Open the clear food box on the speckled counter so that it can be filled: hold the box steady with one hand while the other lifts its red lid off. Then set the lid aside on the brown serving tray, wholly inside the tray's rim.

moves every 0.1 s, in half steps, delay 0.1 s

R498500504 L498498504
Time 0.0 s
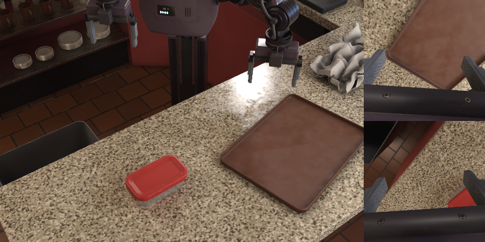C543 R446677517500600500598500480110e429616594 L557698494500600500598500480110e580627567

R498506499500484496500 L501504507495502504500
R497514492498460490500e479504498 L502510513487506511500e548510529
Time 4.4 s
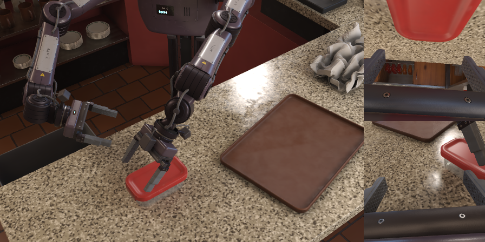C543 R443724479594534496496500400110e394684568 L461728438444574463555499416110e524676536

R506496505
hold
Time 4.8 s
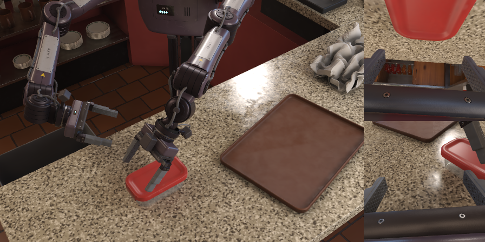C543 R444724479594534496496500400110e394684568 L462728438444574463555500416110e524676536

L506500510
hold
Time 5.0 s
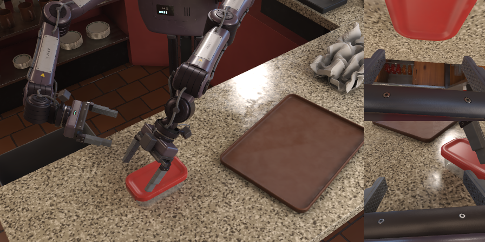C543 R444724479594534496496500400110e394684568 L462728438444574463555500416110e524676536

R506496505 L505498512
R507494508
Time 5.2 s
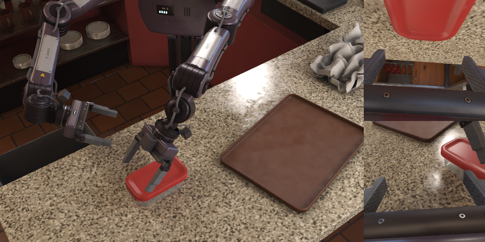C543 R444724479594534496496500400110e394684568 L462728438444574463555500416110e524676536

hold
hold
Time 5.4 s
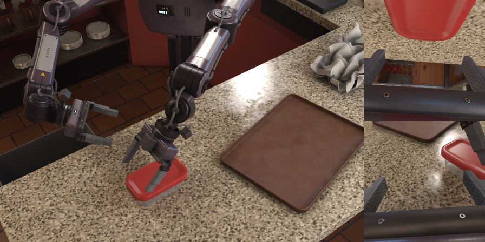C543 R444723479594534496496500400110e393683568 L462728438444574463555500416110e524676536

hold
L509524514500498500500e537528485
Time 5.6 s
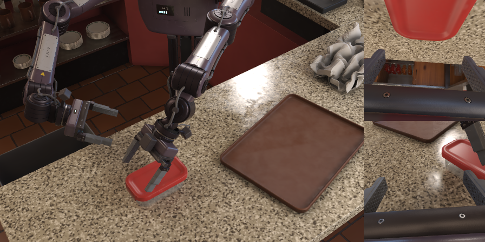C543 R444723479594534496496500400110e393683568 L461728438444574463555500416110e524676536

L511546514500496500500e559544481
L514550512
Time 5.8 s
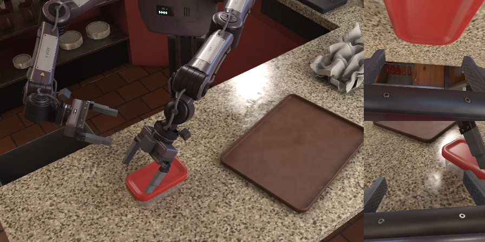C543 R444723479594534496496500400110e393684568 L462735438445575462556500417110e532681533

L507542513
L501534512
